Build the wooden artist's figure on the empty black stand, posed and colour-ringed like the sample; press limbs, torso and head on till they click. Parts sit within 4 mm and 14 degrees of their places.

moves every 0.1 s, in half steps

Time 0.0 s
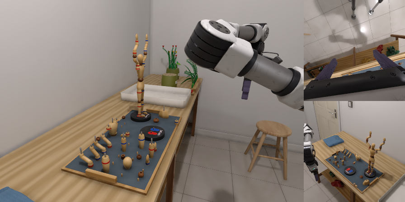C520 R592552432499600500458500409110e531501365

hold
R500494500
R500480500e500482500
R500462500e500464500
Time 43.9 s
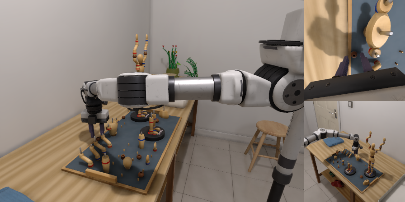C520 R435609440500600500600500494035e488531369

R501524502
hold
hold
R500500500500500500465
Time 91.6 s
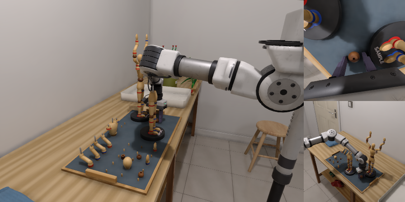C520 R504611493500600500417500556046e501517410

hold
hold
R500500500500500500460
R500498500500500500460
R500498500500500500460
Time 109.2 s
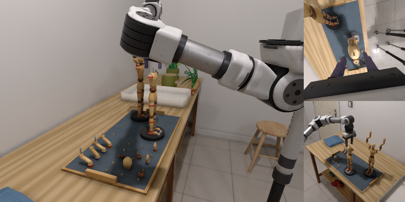C520 R499529455501600499596499470051e492496368

R467490431501482502500
R459528412500474500500
R459564410500472500500
R461594418500470500482e503534403
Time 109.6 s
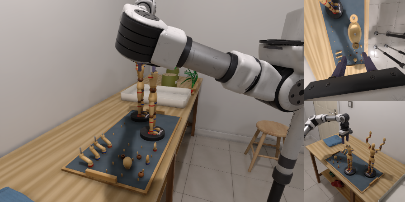C520 R492533440501600500599499486048e492498352

R466608429500468500500
R469614438500468500500
R469618445500468500500
R466618449500468500500
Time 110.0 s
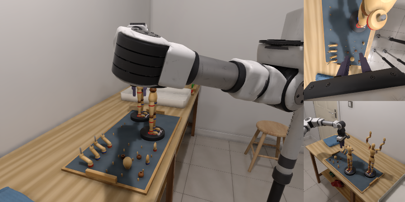C520 R485556426501600500600499508030e493507336

R465618452500468500500
R463618453500470500500
R461620451500470500500
R459616454501472502500
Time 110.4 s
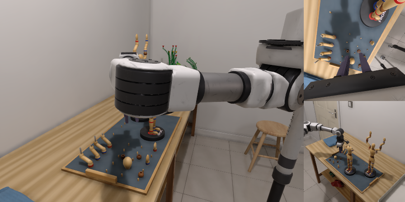C520 R478577418501600500596499526030e495518327

R458612458501474502500
R468594468500480500500
R479572479500486500500e507544488
R491542490
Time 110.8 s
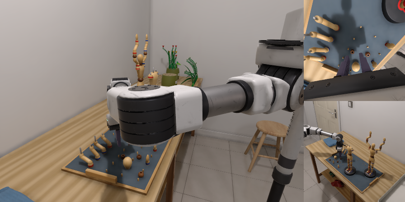C520 R471598409501600500591499542030e496528323

R497518497
hold
hold
R499506498500498500500
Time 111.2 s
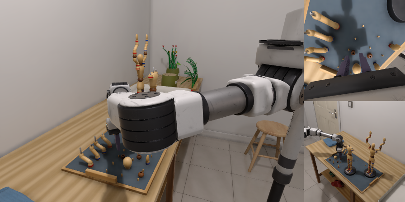C520 R470602409500600500590500544030e497530323

R496514495
R496522493
R497526497
R500536500
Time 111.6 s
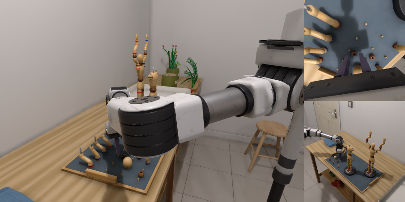C520 R469607408500600500590500544030e497532322

R501542502
R500536500
R500522500
hold
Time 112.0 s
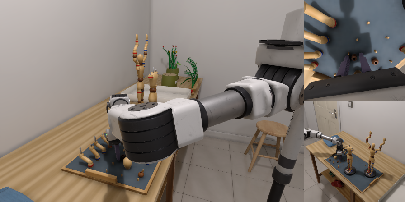C520 R469613407500600500590500544030e497535323

hold
R500500500
R500500500500500500471
hold
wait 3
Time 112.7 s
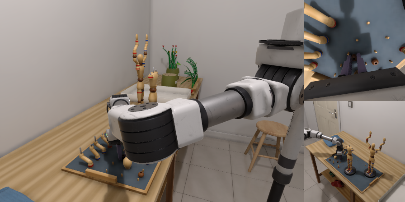C520 R469613408500600500590500544015e497535323

hold
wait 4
R500482500
R500460500
R506426507
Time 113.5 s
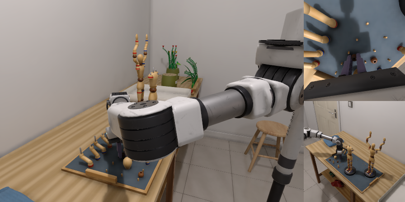C520 R469610408500600500590500544014e497533323

R517402516
R533382528
R549376531500502500500
R559372530e496440514
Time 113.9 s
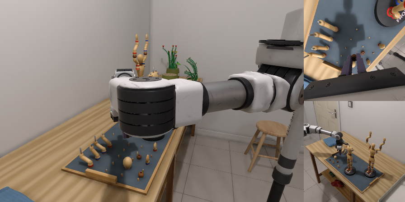C520 R474591412500600500590500544014e496522324

R563372523500500500500
R563372521
R561372524
R554372536
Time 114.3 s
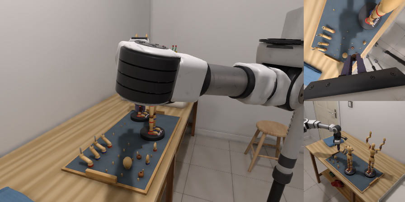C520 R488561418499600501590500544014e496509327

R548376548
R537384570
R529394590500500500500
R519408607
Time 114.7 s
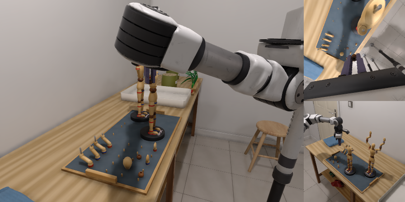C520 R497537431500600501590500544014e495495341

R513422613
R508444606
R503466587
R499496554
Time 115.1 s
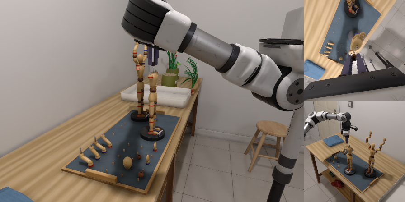C520 R499525450500600501590500544014e495487363

R500516527
R498518509
hold
R499502498
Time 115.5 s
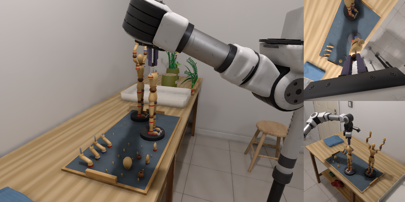C520 R499527456499600501590500544014e495488366

hold
hold
R502500501
R506502507499500498500
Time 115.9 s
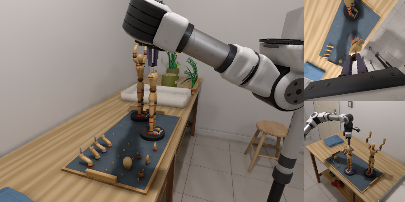C520 R499527456499600502590500544014e495488366

R507504508e497510511
R504508505
R501510502
R500512500
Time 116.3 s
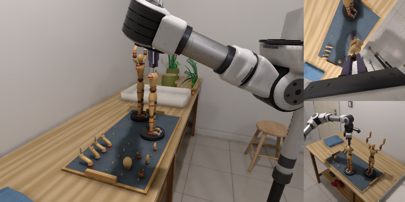C520 R500529457500600501590499544014e494489367

R500512500
R500512500
R500512500
R502512499
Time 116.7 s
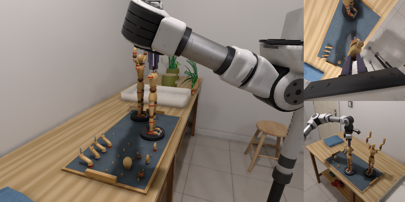C520 R500531457500600501590499544014e494490367

R500512500
R500512500
R500512500
R500512500
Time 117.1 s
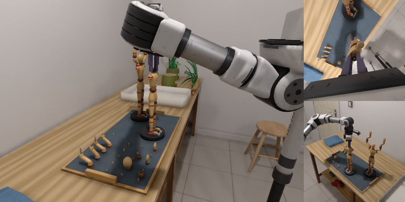C520 R500534457500600501590499544014e493491366

R500514500
R500514500
R500500500
hold
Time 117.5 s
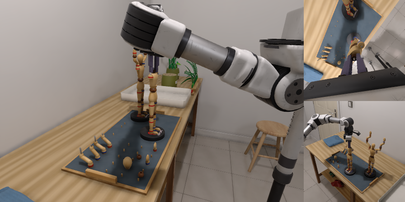C520 R500534457500600501590500544014e493492366

hold
hold
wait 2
R500500500500500500511
hold
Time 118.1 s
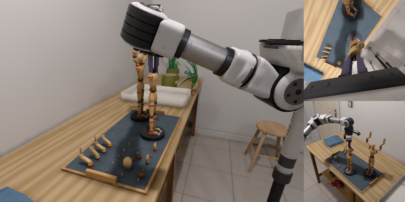C520 R500534457500600501590499544014e493492366

hold
hold
hold
hold
R500498500
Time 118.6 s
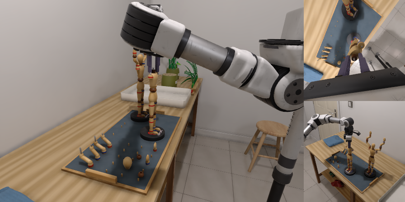C520 R500534457500600501590499544025e493492366

R500484500
R500468500
R494454495500498500500
R482452489500494500500
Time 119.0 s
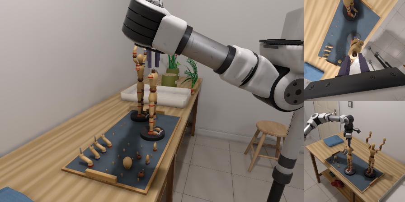C520 R499528456500600501589499545025e494489367

R457472469500490500500
R433500451500484500504
R416532435500478500500
R411554432499472498507
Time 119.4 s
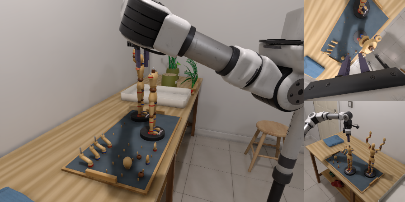C520 R488527448500600501584499554025e494490358

R416576435498470499500
R424590441498468501500
R435602448498466501500
R443608454500466500500
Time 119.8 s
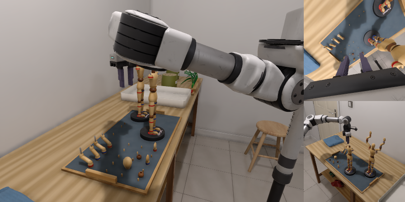C520 R472545435500600500570499571032e493498347

R451614462500466500500
R454618464500466500500
R456618465500468500500
R453616462500468500500
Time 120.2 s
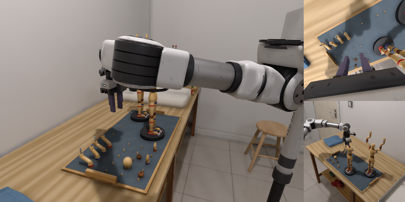C520 R461571426501600500550499587032e491508341

R450608458500470500500
R446600458498474501500e500556479
R454578464499480502500
R465554473501486502500
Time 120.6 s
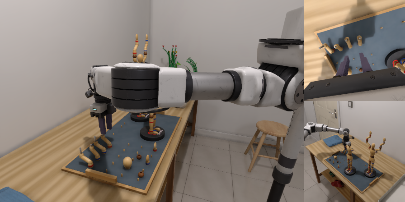C520 R451590418500600500534500594032e491519338

R478526483501492502500
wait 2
R501498502500500500500
hold
R500508500
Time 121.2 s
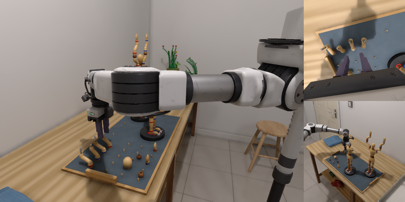C520 R449592417500600500532500595032e491521337

R498528499
R497550497
R499568498
R500574500
